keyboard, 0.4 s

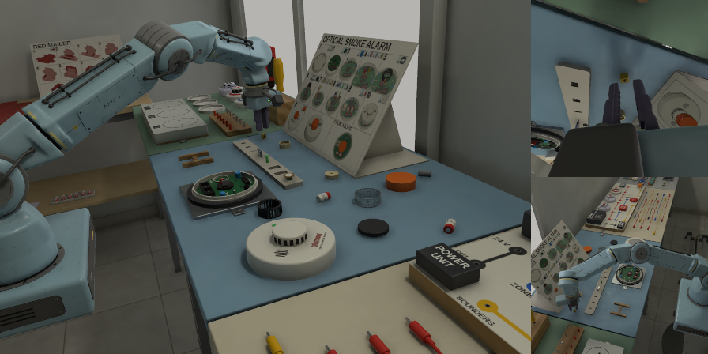R -46 343 1214, 0 100 0, 66 0 75, 18. Base. Camera 384, -4 38 92, 100 9 0

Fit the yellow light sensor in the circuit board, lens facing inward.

> d1 f10 s1
